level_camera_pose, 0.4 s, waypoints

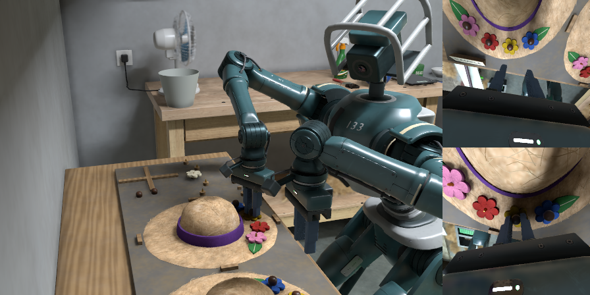R 73 602 1170, 0 100 0, -72 0 69, 18. L 155 499 838, -1 100 1, -25 -1 97, 40. Base. Camera 639, -1 34 94, 100 2 0
R518650542500600500428500569018 L539625460499600501475499597040 B500500500

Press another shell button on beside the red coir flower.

R518650542500600500428500569031
